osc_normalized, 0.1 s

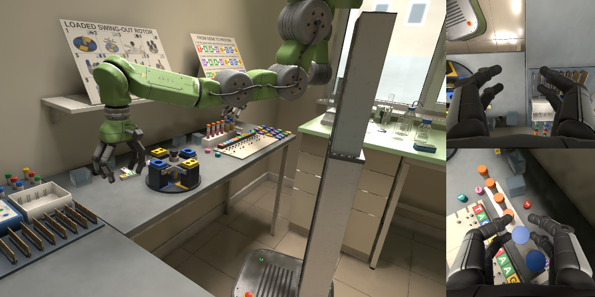R 487 -365 132, 45 46 -77, 72 -70 0, 25, tips 19 -21 146, 18 20 146, -18 24 147, -18 -24 147. L 461 538 186, -1 0 -100, 31 95 0, 63, tips 18 39 146, 18 -40 146, -18 -40 147, -18 39 146. Base. Camera -13 1083 527, 31 -88 -35, -93 -35 7

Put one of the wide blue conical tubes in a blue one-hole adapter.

[-0.003, 0.003, 0.032, 0.000, 0.000, 0.000, 0.55, 0.000, 0.000, 0.000, 0.000, 0.000, 0.000, 0.000, 0.000, 0.000, 0.000, 0.007, -0.005, 0.000, 0.000, 0.000, 0.000, 0.000, 0.000, 0.00, 0.000, 0.000, 0.000, 0.000, 0.000, 0.000, 0.000, 0.000, 0.000, 0.000, 0.000, 0.000, 0.000, 0.000, 0.000]
